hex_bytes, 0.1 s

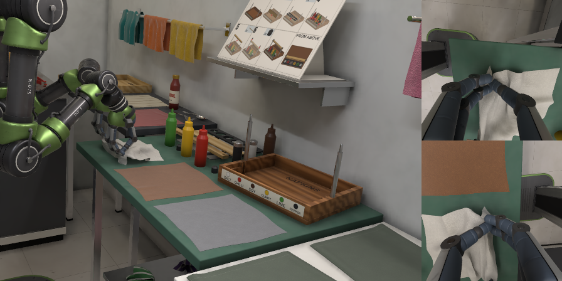R -247 489 1430, 0 100 0, -85 -1 -53, 0, tips 0 -7 141, 12 -4 143, -12 4 144. L -328 490 1602, -1 100 0, 85 1 53, 0, tips 0 4 145, 12 -8 142, -12 -5 148. Base. Camera 532, 3 28 96, 100 -10 0

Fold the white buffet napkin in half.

7FA7BE7B58377FE800FFF8008008008008008008008008008048267AD7B7803800FFF800800800800800800800800800800800800
